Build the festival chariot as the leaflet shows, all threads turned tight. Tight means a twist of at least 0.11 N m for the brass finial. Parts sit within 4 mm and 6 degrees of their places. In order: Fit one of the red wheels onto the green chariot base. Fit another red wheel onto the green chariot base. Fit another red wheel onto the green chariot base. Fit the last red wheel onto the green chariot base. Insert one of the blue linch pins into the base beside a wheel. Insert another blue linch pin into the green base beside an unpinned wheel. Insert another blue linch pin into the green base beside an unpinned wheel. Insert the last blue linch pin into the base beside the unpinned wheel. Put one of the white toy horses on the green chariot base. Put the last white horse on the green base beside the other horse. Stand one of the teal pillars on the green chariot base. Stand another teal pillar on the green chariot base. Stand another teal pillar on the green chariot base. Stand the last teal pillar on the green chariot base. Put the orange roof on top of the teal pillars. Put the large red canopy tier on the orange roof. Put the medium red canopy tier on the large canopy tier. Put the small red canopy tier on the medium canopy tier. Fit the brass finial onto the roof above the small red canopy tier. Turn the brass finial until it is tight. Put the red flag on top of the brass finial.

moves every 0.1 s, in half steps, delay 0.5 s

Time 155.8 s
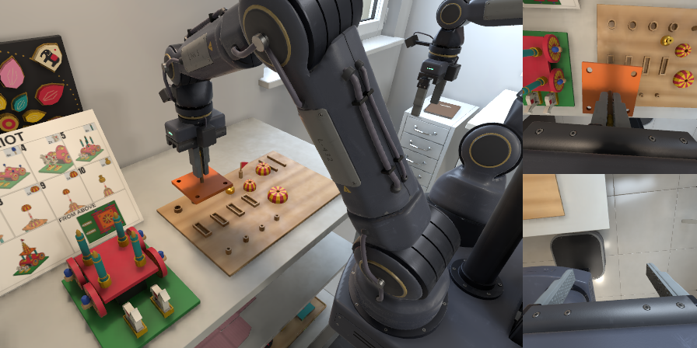C534 R616585457500600500571500570110e670510401 L472600397501600500575499566007e513511337

L420490432
L425498438500496502500e468524490
L430506441
L456518460500498500500
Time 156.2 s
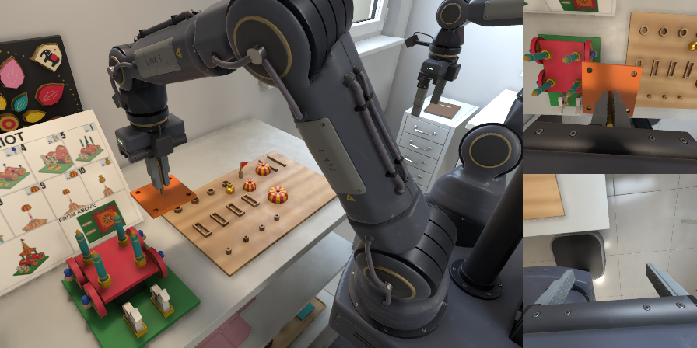C534 R616585456500600500571500570110e670510401 L455597383501600500574499567007e510513333

L484526483500498500500
L497518495
hold
hold
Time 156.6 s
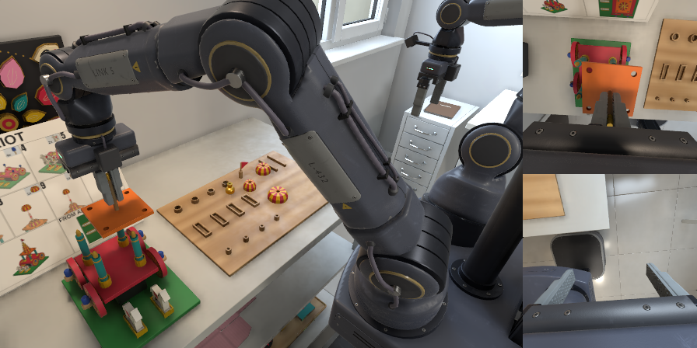C534 R616585456500600500571500570110e670510401 L437596368501600500573500569007e504517331

L502498500
hold
hold
L504498501
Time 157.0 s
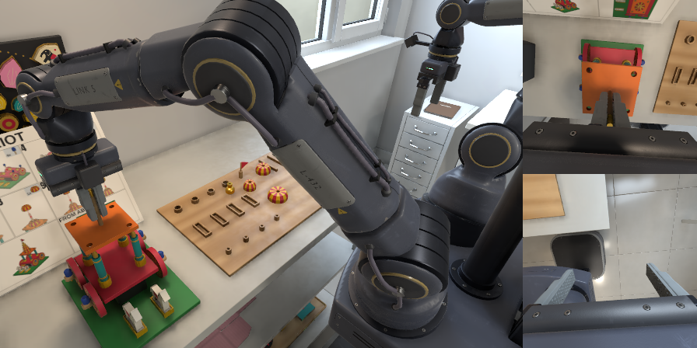C534 R616585456500600500571499570110e670510401 L433601365501600500572500569007e500520331

hold
hold
hold
L505502497501500502500
L507506498
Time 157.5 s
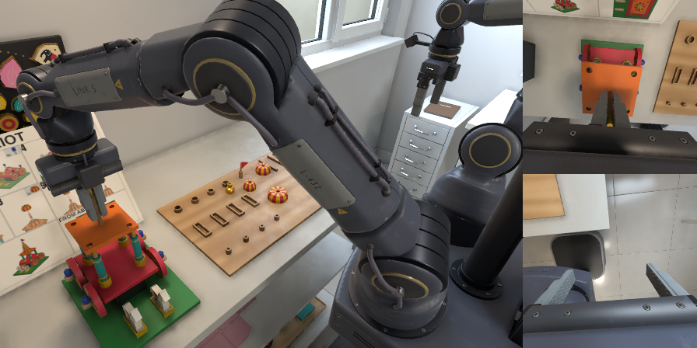C534 R616585456500600500571499570110e670510401 L433601365501600500572500569007e500520331

L505506497
L502508499
L502512499
L502512499
L500512498
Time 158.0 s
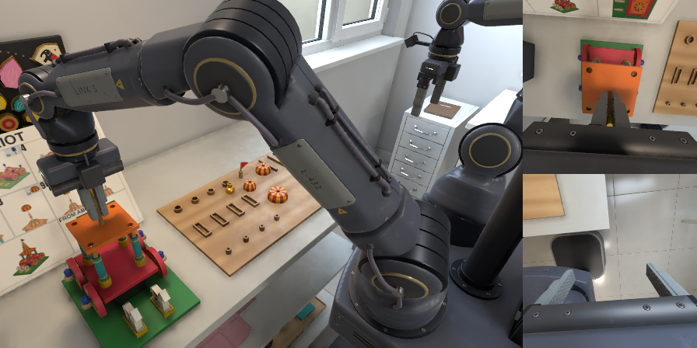C534 R616585456500600500571499570110e670510401 L434601365500600500572500569007e500520331

L500510498
L502506499
hold
hold
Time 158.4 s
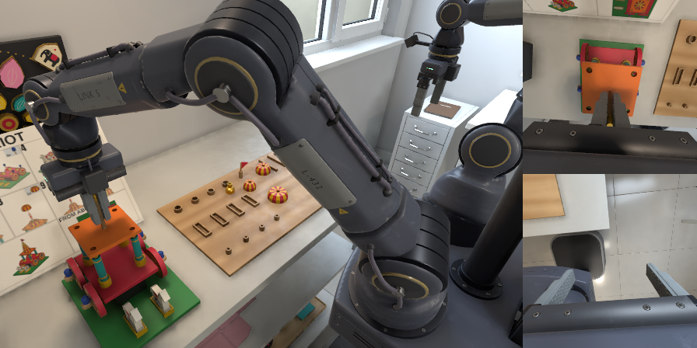C534 R616585456500600500571499570110e670510401 L434603365500600500572500569007e500520331

L502500500500500500510
L502500500500500500509
hold
hold
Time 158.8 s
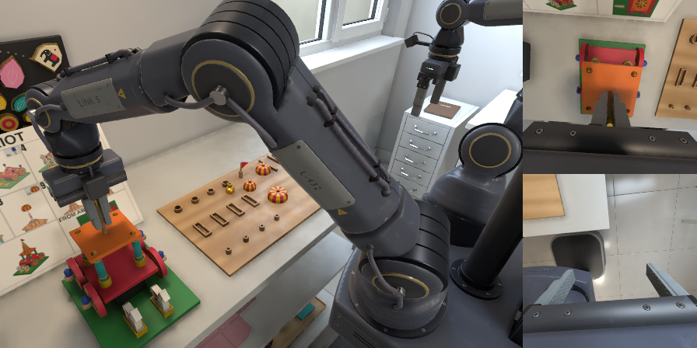C534 R616585456500600500571499570110e670510401 L434606365500600500572500569007e500521331

L502486499
L502466499
L502444499
L502428499
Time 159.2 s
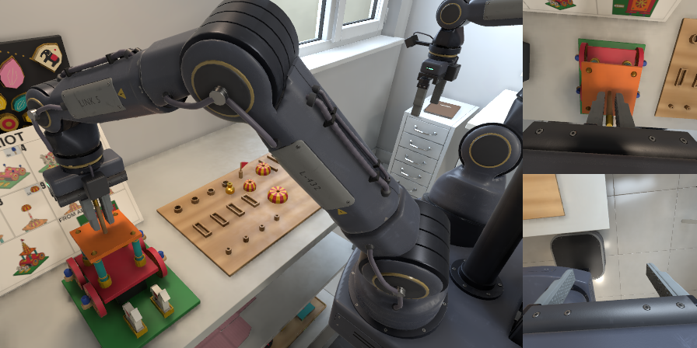C534 R616585456500600500571499570110e670510401 L434606365500600500572500569017e500521331

L507422504500500500540
L516426510500500500540
L535448525500500500540
L560482548500500500540
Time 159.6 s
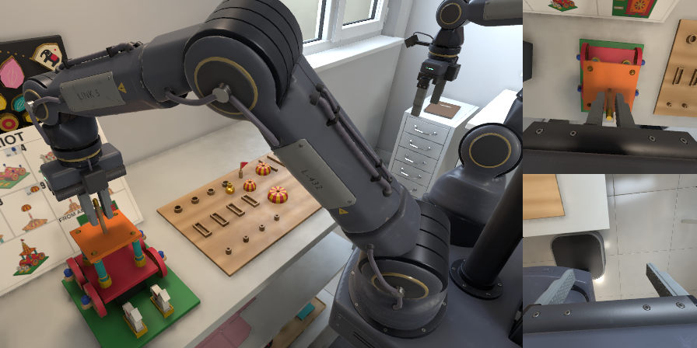C534 R616585456500600500571499570110e670510401 L434601365500600500572500569016e500520331

L577510563500500500540
L582528566500500500529
L581538564
L577542563
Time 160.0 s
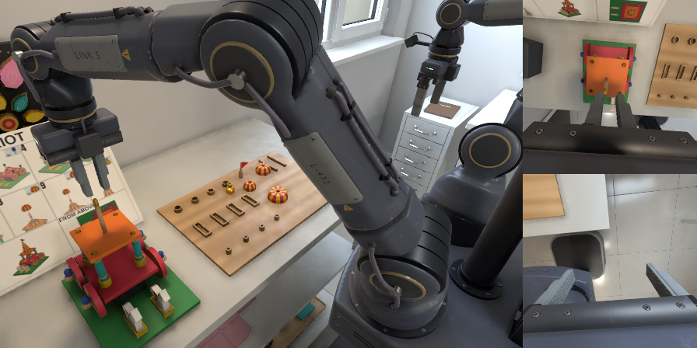C534 R616585456500600500571499570110e670510401 L436586367500600500572500570025e504517330

L577544563502502500500
L575546560
L574548560
L574550560
